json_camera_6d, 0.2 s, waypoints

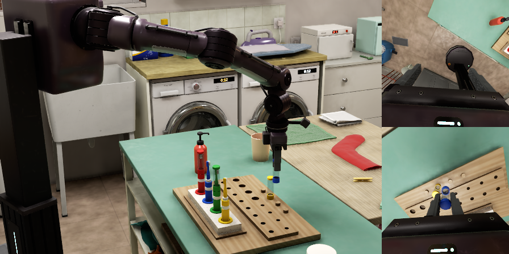R 275 123 1649, 4 95 32, -2 32 -95, 22. L -374 -360 1955, 3 95 32, 69 21 -69, 110. Base. Camera 809, -3 -95 -32
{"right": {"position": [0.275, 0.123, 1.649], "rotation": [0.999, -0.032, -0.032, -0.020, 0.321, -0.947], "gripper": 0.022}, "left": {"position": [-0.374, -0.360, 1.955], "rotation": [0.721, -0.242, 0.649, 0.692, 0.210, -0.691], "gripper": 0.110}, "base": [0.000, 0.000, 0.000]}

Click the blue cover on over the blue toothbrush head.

{"right": {"position": [0.237, 0.089, 1.632], "rotation": [0.995, -0.062, 0.079, 0.095, 0.315, -0.944], "gripper": 0.000}, "left": {"position": [-0.374, -0.360, 1.955], "rotation": [0.721, -0.242, 0.649, 0.692, 0.210, -0.691], "gripper": 0.110}, "base": [0.000, 0.000, 0.000]}
